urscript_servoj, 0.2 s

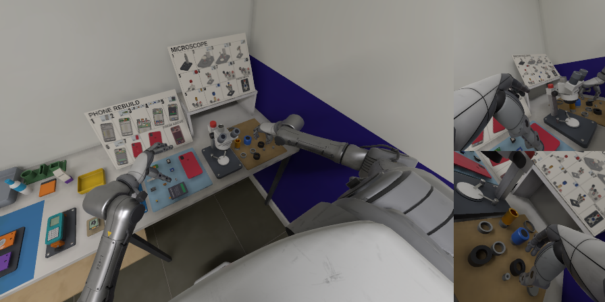R joints 7 60 -27 92 49 -32 0, 597 -527 56, 15 -11 -98, 93 36 10, 47, tips 13 19 134, 25 83 136, 7 83 135, -11 43 71. L joints 11 15 -33 122 25 -47 25, 552 -31 222, 19 -65 -73, -80 33 -50, 104, tips 9 10 133, 25 -112 135, 7 -113 135, -11 -113 131. Torso joints 887. Base. Head -29 50. Camera 122 -40 741, 56 -31 -77, -49 -87 0
servoj([0.1272, 1.0551, -0.4633, 1.6123, 0.8565, -0.5525, 0.0016]) # right
rq_move(139) # right
set_thumb([0.013, 0.019, 0.134]) # right
set_index([0.025, 0.083, 0.136]) # right
set_middle([0.007, 0.083, 0.135]) # right
set_ring([-0.011, 0.043, 0.071]) # right
servoj([0.1847, 0.2544, -0.5809, 2.1285, 0.4315, -0.8189, 0.4373]) # left
rq_move(0) # left
set_thumb([0.009, 0.010, 0.133]) # left
set_index([0.025, -0.112, 0.135]) # left
set_middle([0.007, -0.113, 0.135]) # left
set_ring([-0.011, -0.113, 0.131]) # left
set_torso([0.887])
set_base([0.000, 0.000, 0.0000])
set_head([-0.5071, 0.8726])

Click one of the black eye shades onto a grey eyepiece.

servoj([0.1290, 1.0405, -0.4701, 1.5941, 0.8515, -0.5417, -0.0071]) # right
set_ring([-0.011, 0.044, 0.071]) # right
set_base([0.000, 0.000, 0.0001])
set_head([-0.5045, 0.8730])
